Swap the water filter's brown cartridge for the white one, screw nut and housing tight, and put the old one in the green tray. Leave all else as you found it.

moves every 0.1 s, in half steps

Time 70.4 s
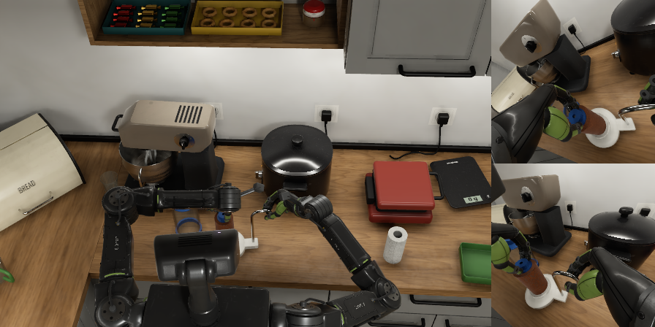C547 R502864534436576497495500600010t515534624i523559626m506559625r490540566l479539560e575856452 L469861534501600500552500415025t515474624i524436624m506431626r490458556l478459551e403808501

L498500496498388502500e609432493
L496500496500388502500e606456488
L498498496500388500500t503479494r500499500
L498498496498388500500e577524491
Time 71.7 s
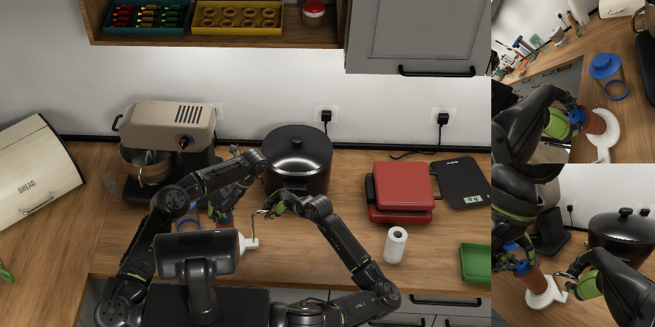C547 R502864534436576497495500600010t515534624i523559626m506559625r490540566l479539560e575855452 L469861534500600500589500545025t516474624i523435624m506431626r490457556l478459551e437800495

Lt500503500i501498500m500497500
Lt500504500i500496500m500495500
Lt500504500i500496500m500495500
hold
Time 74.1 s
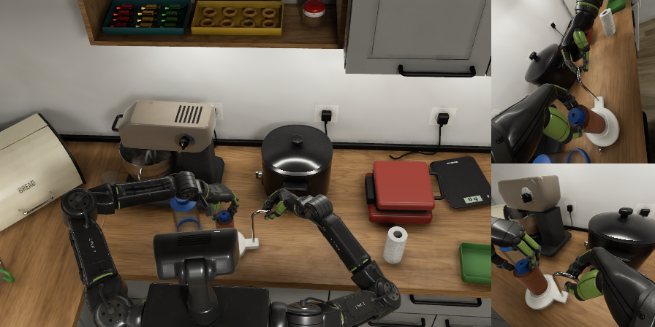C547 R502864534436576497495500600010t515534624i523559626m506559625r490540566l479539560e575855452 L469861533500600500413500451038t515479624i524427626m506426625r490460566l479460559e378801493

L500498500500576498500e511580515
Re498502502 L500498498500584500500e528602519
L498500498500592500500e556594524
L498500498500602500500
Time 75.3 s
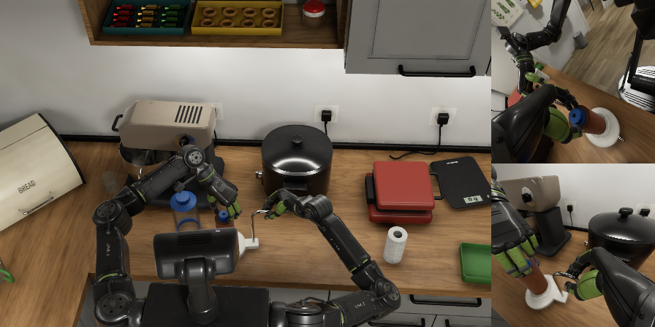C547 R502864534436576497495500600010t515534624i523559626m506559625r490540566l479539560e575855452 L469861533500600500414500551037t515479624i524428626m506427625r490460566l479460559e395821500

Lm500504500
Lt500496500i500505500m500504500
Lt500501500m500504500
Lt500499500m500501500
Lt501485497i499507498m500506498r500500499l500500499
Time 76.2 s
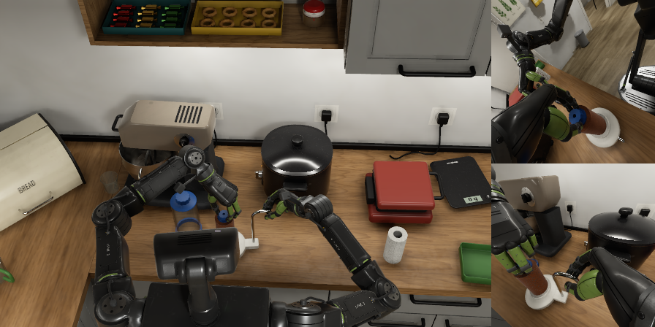C547 R503864534436576497495500600010t515534624i523559626m506559625r490540566l479539560e575855452 L469861533500600500410500544026t515474624i524435625m506431625r490460563l479460556e392821499

L496500498502402500500t502475492i498514496m500514495l500500498
L496500498500406500500t501477493i499513496m500512496r500500497l500500498
L498500498500410500500t502480494i499512496m500511496l500500498
L498500498500414500500t503483495i499510497m500510496r500499497l500499498
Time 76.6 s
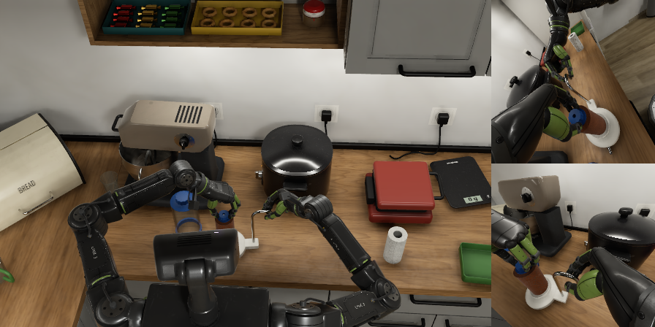C547 R502864534436576497495500600010t515534624i523559626m506559625r490540566l479539560e575856452 L469861533500600500403500476025t514474624i524435625m506431625r491460559l479460554e378817495

L498500498500416502500t503485496i498509498m500509497l500499498
L498500498500416502500i498508498e506482503
L498500496500414502500i498509497m500510496r499499499l500499499
L496500498500410502500l500499499
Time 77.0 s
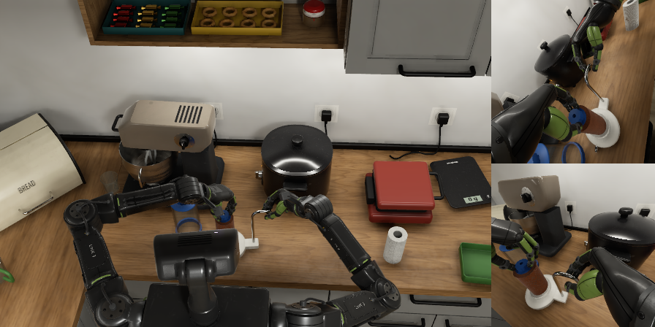C547 R502864534436576497495500600010t515534624i523559626m506559625r490540566l479539560e575856452 L469860533501600500435501424026t514474624i524435626m506431626r490459557l478459552e378812494

L498500498500400502500t502484496r499499499
L498500498500392502500t502482495i498511497m500511496r500499499
L498500498500388502500t502480495m500512496e594490525
L496498498500388502500t503480494i498512497r500499499
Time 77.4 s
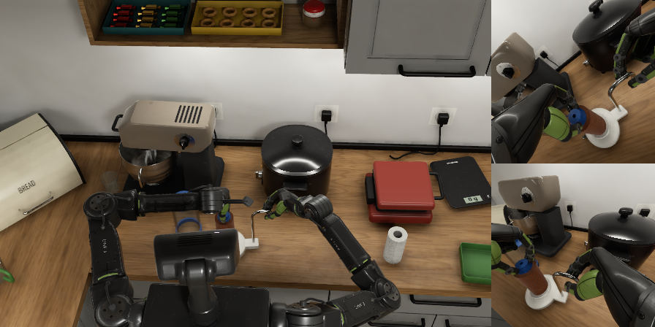C547 R502864534436577497495500600010t515534624i523559626m506559625r490540566l479539560e575856452 L469861534501600501506501400026t514474624i524435625m506431625r490458556l478458551e393810499

L496498496498388502500i498511497e607478514
L498500496498388502500e608450505
L498500496498388502500t502482495i498510497e609434493
L496498496498386502500t503483495m500511496e602454486
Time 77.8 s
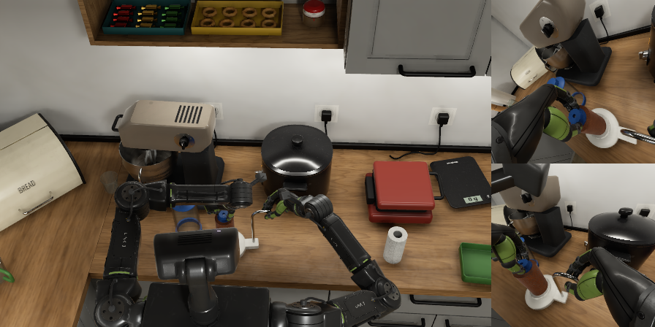C547 R503864534436576497495500600010t515534624i523559626m506559625r490540566l479539560e575855452 L469861534501600501577500436026t514474624i524435626m506431625r490457556l478458551e414801500

L498498498500386500500i498509497
L498498498500388500500m499510496e577516489
L496498498498390500500t503484496e576504483
L496498496500398500500t503483495e572494481
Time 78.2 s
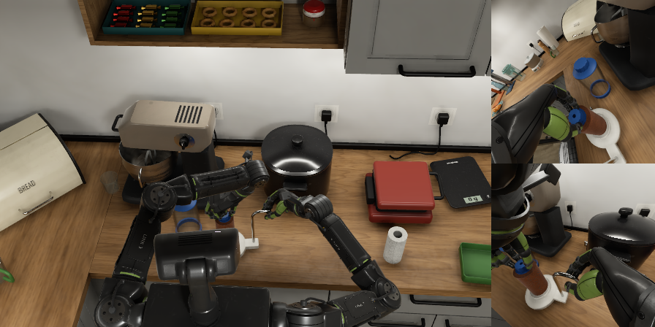C547 R502864534436576497495500600010t515534624i523559626m506559625r490540566l479539560e575855452 L469861533500600500599500514026t515474624i524435625m506432625r490457556l478458551e431801497

L498496496500436500500t503481495i498510497m500510496e544498484
L498496498500476498500t503480494m500511496
Lt503480494i498511496
hold
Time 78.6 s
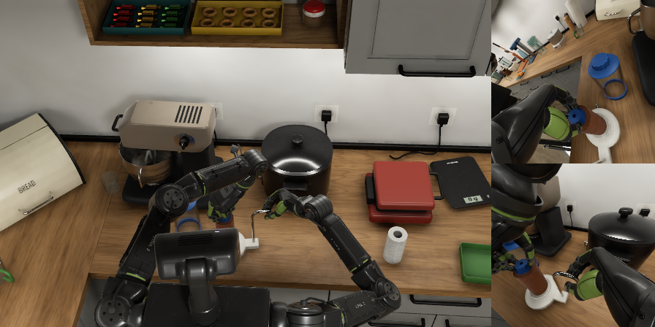C547 R502864534436576497495500600010t515534624i523559626m506559625r490540566l479539560e575855452 L469861533500600500591500542026t515474624i524435625m506431625r490457556l478458551e436800495

Lt502485496i499509498m500509497
Lt501495499i500503499m500503499
Lt500501500i500499500m500499500
Lt500503500i500497500m500497500
Lt500505500i500495500m500495500
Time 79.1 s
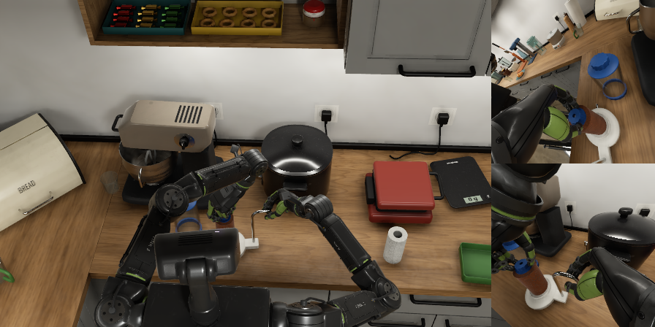C547 R503864534436576497495500600010t515534624i523559626m506559625r490540566l479539560e575855452 L469861534500600500591500542030t515476624i524432626m506429626r490457556l478458551e436800495

Lt500505500i500493500m500496500r500502504l500502504
Lt500503500i500495500m500499500r500501504l500501503
Lr500502507l501502505
L498498496500508500500l500500503
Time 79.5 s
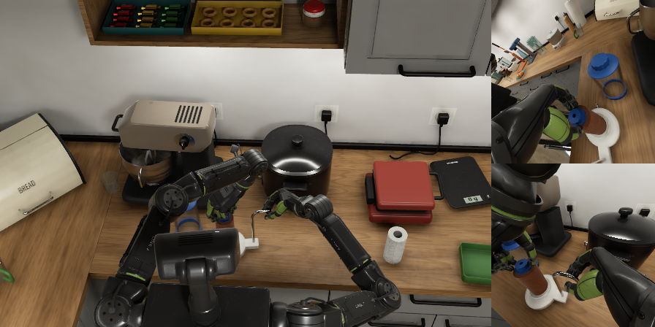C547 R503864534436576497495500600010t515534624i523559626m506559625r490540566l479539560e575855452 L469861534500600500591500541038t514480624i524427626m506427626r490460562l478460556e436800495

L496500496500546500500r500500504l500500503e479500508
L496500496500586500500r500500502l500500502e450502515
L496498498500608500500r500500502e434512520
L498496498500610498500m501500500r500500502l501500501e435482510
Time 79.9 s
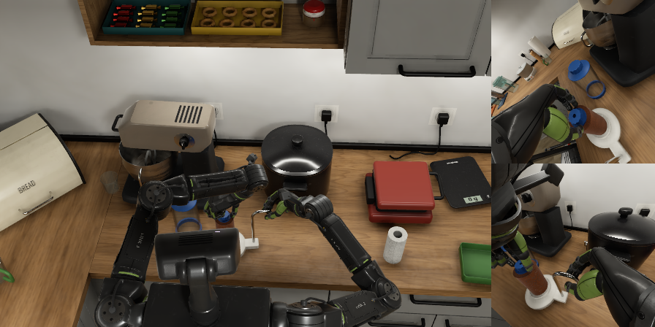C547 R503864534436576497495500600010t515534624i523559626m506559625r490540566l479539560e575855452 L469861533500600500598500479038t514480624i524426626m506427626r490460565l478460558e427800498

L498498498500610498500l501500501
L498498498500610500500e430460497
L498498496500610500500l500501501
L496498496500610500500
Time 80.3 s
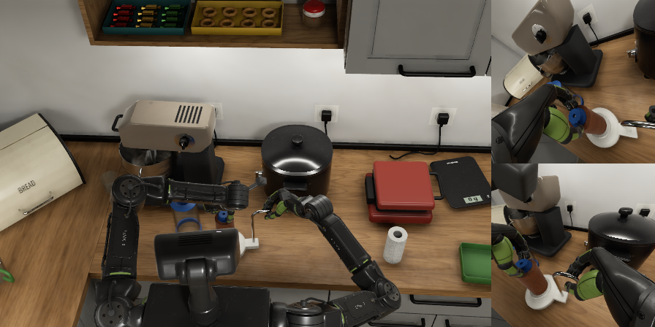C547 R503864534436576497495500600010t515534624i523559626m506559625r490540566l479539560e575855452 L469861533500600500551500414038t514480624i524426626m507427626r490460566l479461559e411793498

L496498498500610500500
L498498498498610500500
L498498498498610500500
L498500498498608498500e413520481
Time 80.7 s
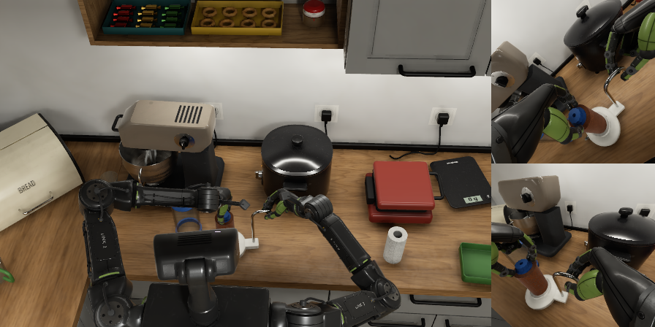C547 R502864534436576497495500600010t515534624i523559626m506559625r490540566l479539560e575855452 L469861533499600500472500404038t514480624i524426626m507427626r490460566l478461560e390795496

L496498498500596498500
L496498498500584498500
L498500500498578498500
L500498500498576498500
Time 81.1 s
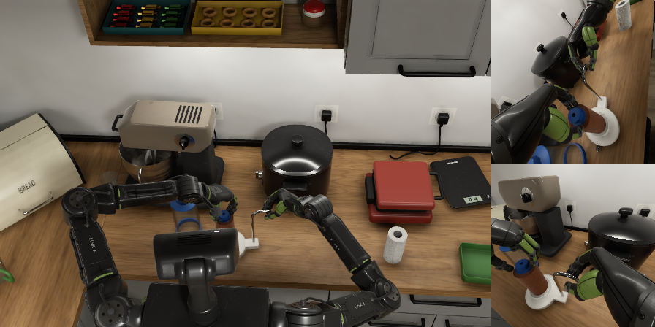C547 R502864534436576497495500600010t515534624i523559626m506559625r490540566l479539560e575855452 L469861533499600500421500439038t514480624i524426626m507427626r490460566l478461560e379799493

L500498500498574498500
L500498500500574498500e501566510
L498498498500580500500e517592516
Re496504504 L498498498500586500500e540598520
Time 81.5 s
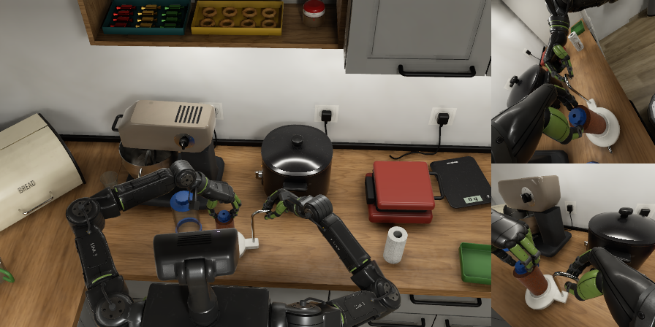C547 R502864534436577497495500600010t515534624i523559626m506559625r490540566l479539560e575856452 L469861533500600500400500492038t514480624i524426626m507427626r490460566l478461560e379812495

L498498498500594500500
L498498498500604500500
L500500498500582500500
L502498496500540500500
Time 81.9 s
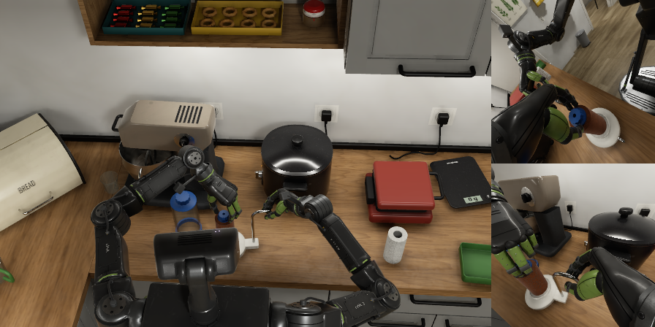C547 R503864534436576497495500600010t515534624i523559626m506559625r490540566l479539560e575856452 L469861533500600500414501551038t514480624i524426626m507427626r490460566l478461560e393821499

hold
L496496498502500500500
Li500502500m500502500
Lt501496501i500506500m500506500
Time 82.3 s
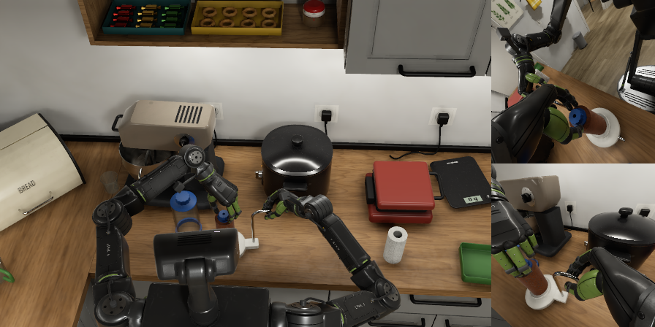C547 R502864534436577497495500600010t515534624i523559626m506559625r490540566l479539560e575856452 L469860533500600500415500552037t514480624i524428626m507428626r490460566l478461560e394821500

hold
Lt500495500i500506500m500506500
Lt500494500m500501500
Lt500490498i499504499m499505498r500500499l500500499
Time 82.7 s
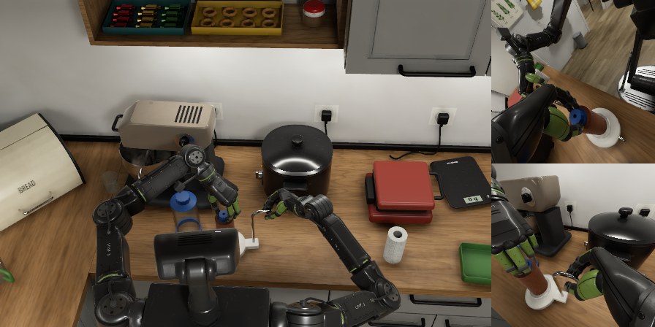C547 R503864534436576497495500600010t515534624i523559626m506559625r490540566l479539560e575856452 L469860533500600500415500552028t515476625i524434626m507431626r490460566l478461560e395821500

L496500498t502481494i499508497m499510495r500500497l501500498
L496500498500472500500t502477493i498510497m499513495l501499497
L498500498500426502500t502481494i499509497m500512495r500500497
L496500498500402500500t502478493i499510497m499514495r500500497l501500497
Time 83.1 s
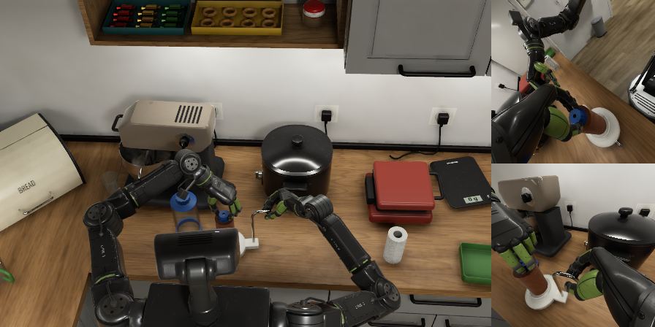C547 R503864534436576497495500600010t515534624i523559626m506559625r490540566l479539560e575856452 L469860533499600500402499520026t515474624i524435625m507431626r490460563l479460556e388821498

L496500498502404500500r500500497l500500498
L496500498500410500500r500500497l500500498e455470484
L496500498500412500500i498511497r500500497l500499498
L496500498500416500500
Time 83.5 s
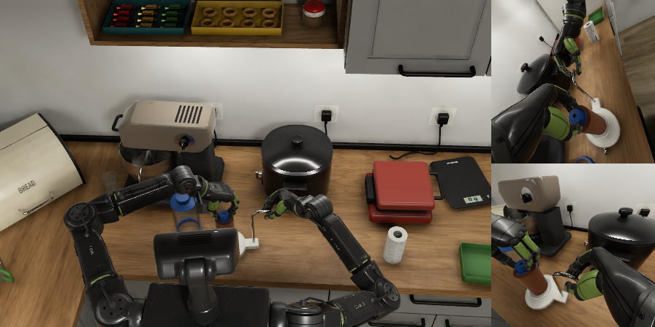C547 R503864534436576497495500600010t515534624i523559626m506559625r490540566l479539560e575856452 L469860533501600500410501456026t515474624i524434625m506431626r490460559l479460553e377816494

L496500498500416502500t502479494r500499497l500499498e504490502
L498500498500412502500
L498500498500410502500
L498500498500402502500t502481494i499510497m500513495r500499499l500499499
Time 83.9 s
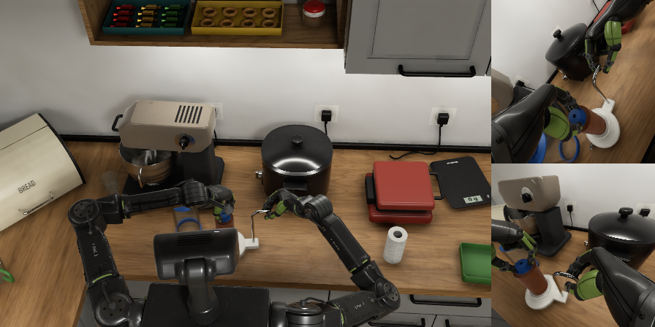C547 R502864534436576497495500600010t515534624i523559626m506559625r490540566l479539560e575856452 L469860534501600500455501411026t515474624i524434625m505431626r490459557l478459552e380814495

L498500498500392502500t502481495e578482526
Re498502502 L498500498500388502500t502482495i499509497m500513496r499499499
L498498498500388504500r499499499
L498500498498388504500e609474515
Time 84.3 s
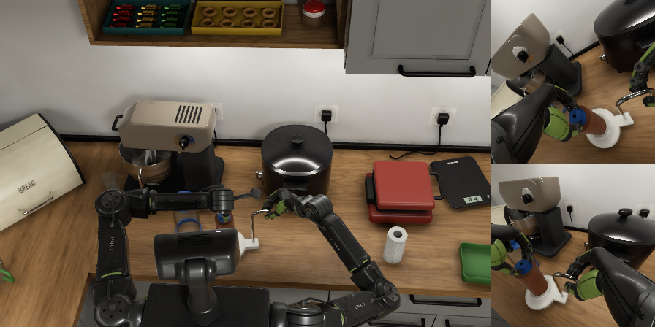C547 R503863534436576497495500600010t515534624i523559626m506559625r490540566l479539560e575856452 L469860534501600501534500406025t514474624i524436625m506431626r490458556l478458551e398810500

L498500496498386502500e608446503
L496500496498386502500i499506499m500512496r500499500e607436492
L496500498500388502500e604444484
L498498498500388500500
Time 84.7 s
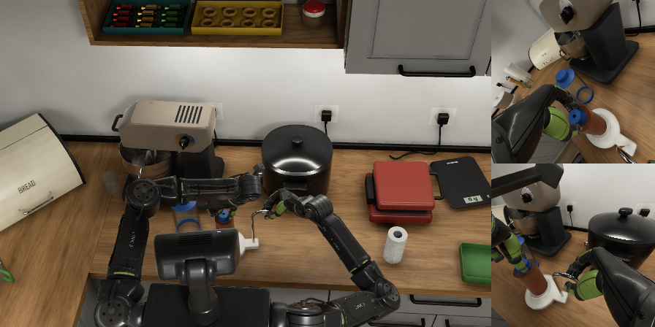C547 R503864534436576497495500600010t515534624i523559626m506559625r490540566l479539560e575856452 L469860533500600501593501462025t514474624i524436625m506431627r490457556l478458551e419798499

L498498498500388500500t503483496e577524491
L496500498498388500500t504484496m500511496e576514485
L496500496498392500500t503486496i499505498e573496477
L500498498500428498500t503486497m500510496
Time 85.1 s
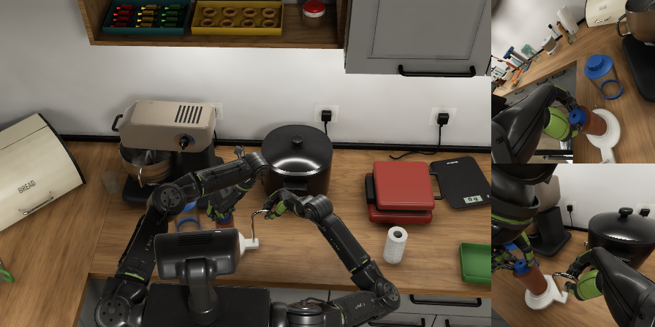C547 R503864534436576497495500600010t515534624i523559626m506559625r490540566l479539560e575856452 L469860533499600500592501539026t514474624i524435625m506431627r490457556l478458551e435800496

Lt503487497i499504499
L496498498500496498500t502485496i498507498m500512495
Lt502484496
hold
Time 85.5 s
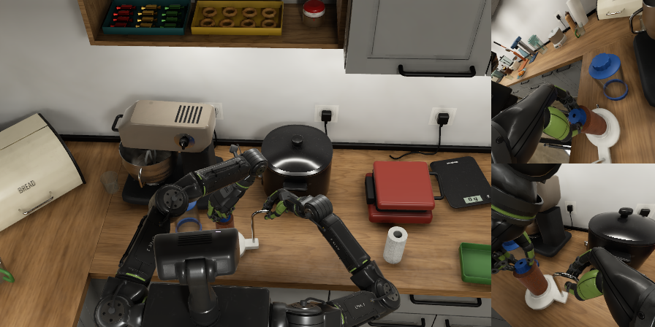C547 R502864534436576497495500600010t515534624i523559626m506559625r490540566l479539560e575856452 L469860533500600500590500544026t514474624i523435625m507431626r490457556l478458551e436800495

Rt500495500i500505500m500505500 L498496498t502487497i499506499m499511496e508496497
Rt500484500i500517500m500517500 L498488498e511486493
R500494498t500473500i500526500m500525500 L498476498500502500500t503485496i499507498m500512495e509482491
R512480499t500471500i500527500m500527500 L498464498500514500500t502489498i499505499m500510496
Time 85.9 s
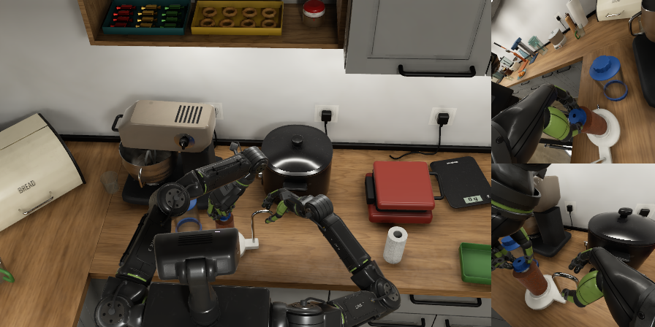C547 R503863534436576497495500600051t515514625i523580626m506580625r490540566l479539560e575856452 L469857534500600500591500542026t515474624i523435625m506432626r490457556l478458551e437797494

R522466500i500519500m500519500 L496458496500528500500t501488497i499506498m500510496
R500462500502490496500 L494450495500542500500t500489498i500505499m500509497e476468498
R464466500503480490500 L490444495500554500500t500488497m500509496e462466500
R427480505503474486500 L484440496500562500500t501486497i499506499m500510496e454466502
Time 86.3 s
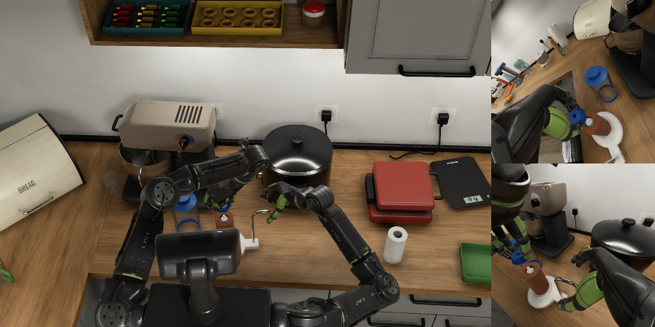C547 R501856535439579492486499599080t515499625i523594626m506594625r490540566l479539560e574852456 L468847533500600500600500509026t515475624i524435625m507432626r490457556l478458551e432790494

R407492505503472486500 L482438498500564500500t501485496i499506498m499511496e448462497
R403500503503472488500 L480440498500564500500t501484496e451450489
R411500503503474488500 L480442496500562500500t501485496e454428473
R426500501503476488500 L475448493498562500500e449424465
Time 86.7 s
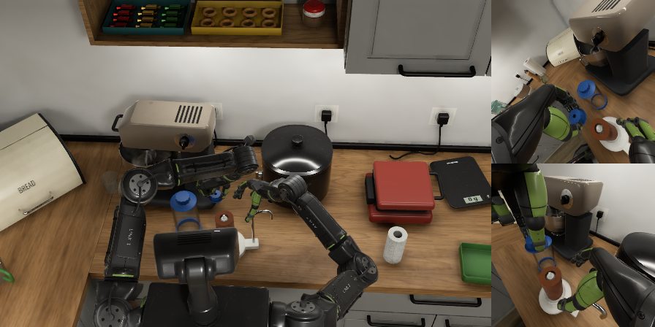C547 R482857536450585482466500594080t515499625i523594626m506594625r490540566l479539560e562850469 L464834533500600501593500462026t515474624i524435625m506432626r490457556l478458551e421778491

R440498500503480492500 L469456493498562500500e432444471
R462498498502490496500 L460466494500564500500t501483496e416468480
L454474496500564500500i499507498e405482483
R496498498500500498500 L448484495498562500500m500512495e397494482
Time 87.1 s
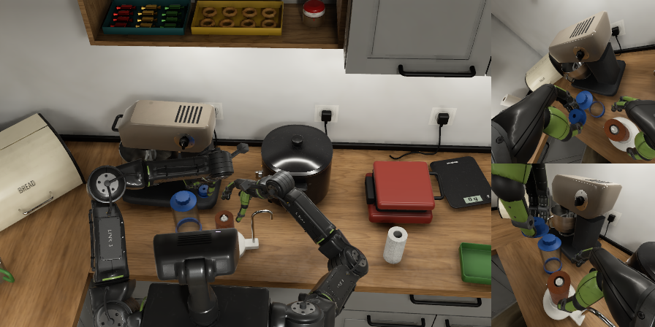C547 R475857536454586480459500591080t515499625i523594626m506594625r490540566l479539560e556849474 L455828533500600500565501424025t515474624i524435625m506432626r490457556l478458551e403769486

R500498498 L444490495498562498500t501484496e389512485
L442498492500564498500e383528483
L442504492500564500500
L446512493500564500500t501485496i499506498m500511495
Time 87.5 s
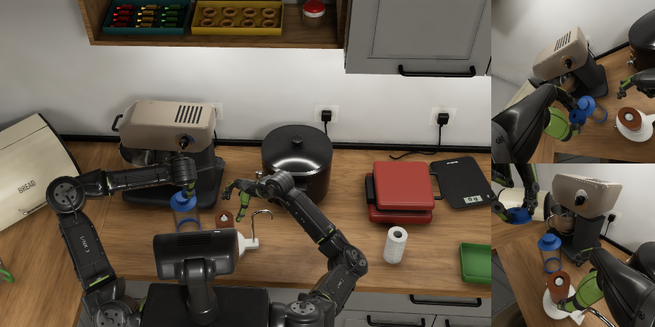C547 R475857536454587479459500591080t515499625i523594626m506594625r490540566l479539560e556849474 L443828532500600500523500403025t515474624i524435625m506432626r490457556l478458551e379773481

L452516495500564500500
L456526496500562500500
L460534494500562500500e423552466
L466540495500562500500t502482495m499512495
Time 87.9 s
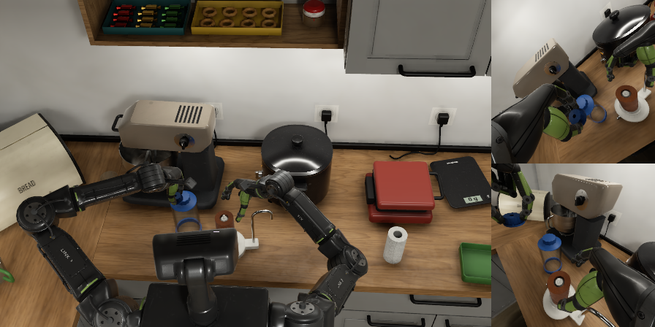C547 R475857536454586479459500591080t515499625i523594626m506594625r490540566l479539560e556849474 L434834531500600501476501403026t515474624i524436625m507432626r490457556l478458551e360784475

L472542495500558500500
L484528496500538498500i499507498
hold
L502498496500502500500t501482495m500513495
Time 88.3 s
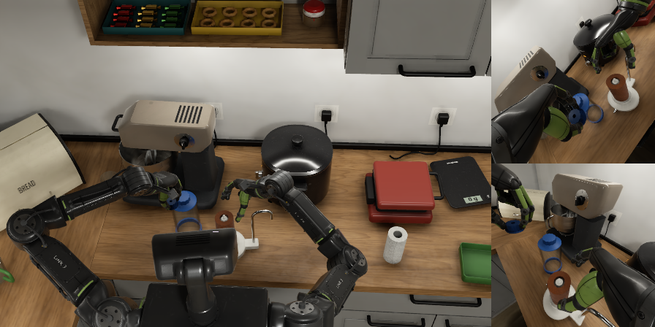C547 R475857536454587479459500591080t515499625i523594626m506594625r490540566l479539560e556849474 L431840531501600501455501411025t515474624i524435625m506432626r490457556l478458551e352792471

hold
hold
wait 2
R502496496 L502498496
hold
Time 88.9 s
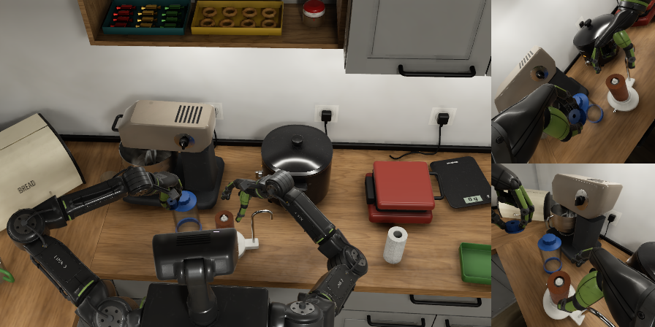C547 R475857536454587479459500591080t515499625i523594626m506594625r490540566l479539560e556849474 L431840531501600500455501411025t515474624i524436625m507432626r490457556l478458551e352791471

hold
hold
R493514493t500503500i500498500m500497500
R483532488
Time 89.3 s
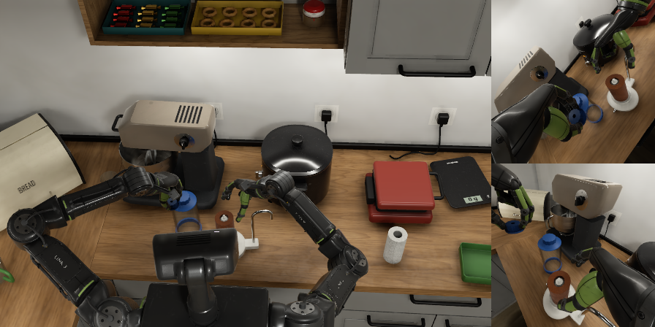C547 R475858536454587479459500591079t515500625i523594626m506593625r490540566l479539560e556849474 L431840531500600500455501411025t515474624i524436625m507432626r490457556l478458551e353791471

R479540486i500498500m500498500
R481536488t500505500m500497500
R483530488t499500500m500500499
R487524491t500505500i500499500m500498500r500500499
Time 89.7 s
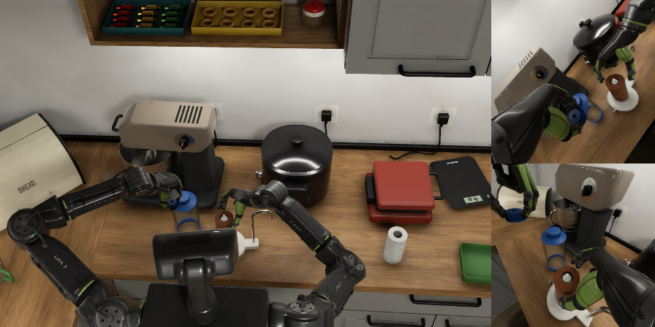C547 R471866533454587479459500591072t515504625i523592626m506590625r490540566l479539560e555853472 L431840531500600500455501411025t515474624i524436625m507432626r490457556l478458551e353791471

R489520493500500502500t500498500m500501500r499500500
R493516493r500501500
R496508496r500500501
hold
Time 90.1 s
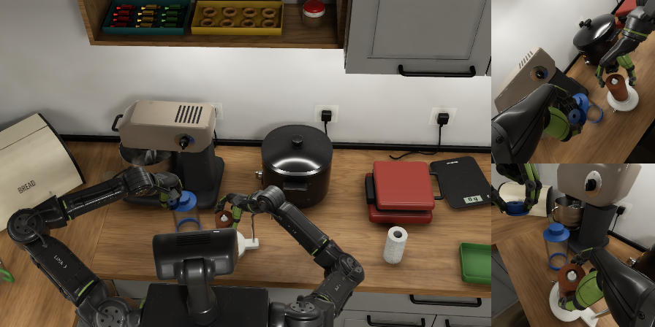C547 R469870533454586479459500591073t515503625i523591626m506591625r490540566l479539560e554856472 L431840531501600500455501411025t515474624i524436625m507432626r490457556l478458551e353791471

hold
hold
Rt500511499i500491499m500488500
Rt500511499
Rt500511500i500490500m500488500
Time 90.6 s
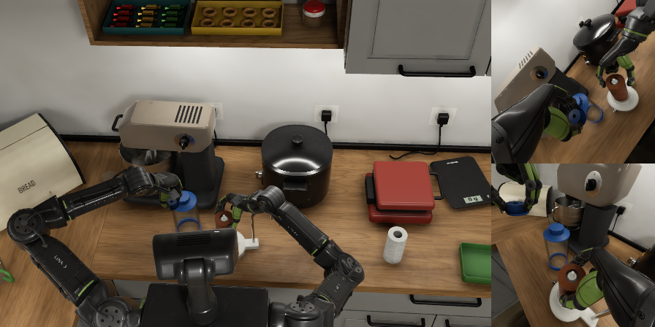C547 R468870533454586479459500591057t515511624i523584625m506582625r490540567l479539560e554856472 L431840531500600500455501411025t515474624i524436625m507432626r490457556l478458551e353791471

Rt500500501i501500500m500500499r500500499
Rt500512499i500495500m500495499r500500498l500500499
Rt501526495i499489499m500489497r500500497l500500497
Rt502535492i498484498m499483496r500500497l501500497
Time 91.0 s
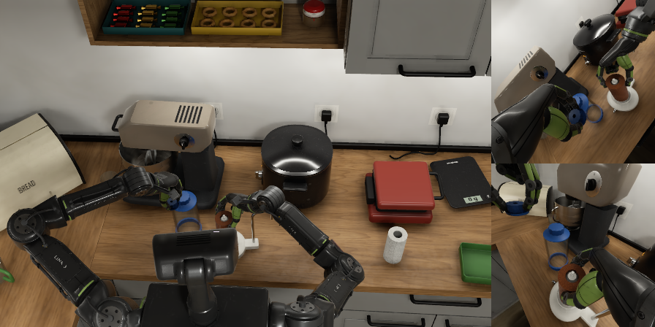C547 R469870533454586479459500591051t515515624i524580625m506581625r490540565l479539558e554856472 L431840531500600500455501411025t515474624i524436625m507432626r490457556l478458551e353791471

Rt502532492r500500497
R502492498t503535491i499481497m500478495r500500497l501501498
R502482498t503535490r500500497l501500498
R500468498r500500497l500500498
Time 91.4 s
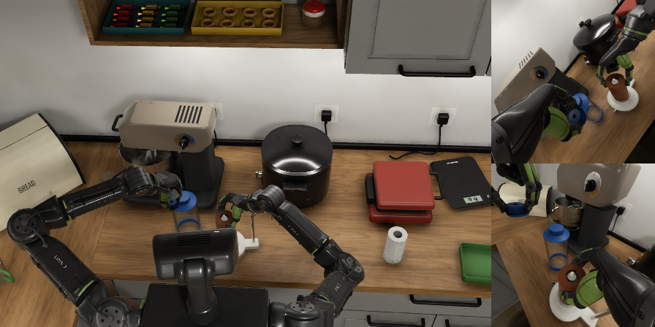C547 R469869533454586479459500591050t515515625i524579625m506580625r490540561l479540555e554855472 L431840531501600500455501411025t515474624i524436625m507432626r490457556l478458551e353791471

R500458496t503535490i498483497m499480494r500500497l500500498
R500444496t502533491i498485497m499481495l500500498 Lt502483496i499506499
R502430498t502531492m499482495r500501498l500501498
R500416498t502529493i498486498m500483496e490462525 L502496498
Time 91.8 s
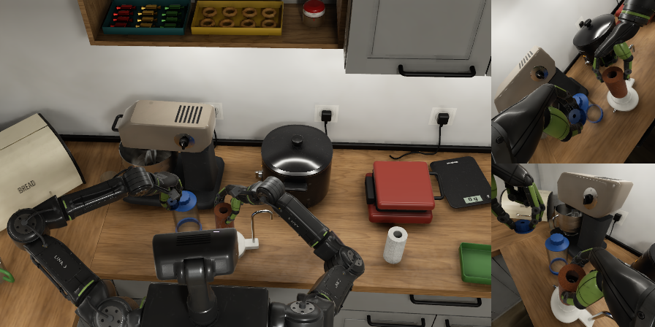C547 R469857533454586479459500591050t515515624i524579625m506580625r490540558l479540553e554849475 L431840531500600500455501411025t515474624i524435625m506432626r490457556l478458551e353791471

R500406498t502528494i498487498m500484496l500501499e485456529
R504398496i499488498r499501499l500501499e489446529 Lt502484496i499505499m499512495
R511396495e493442525 Lt502485496
R533410491500506500500t502527494r500501499l500501499e509452513 Lt502486496m500511495
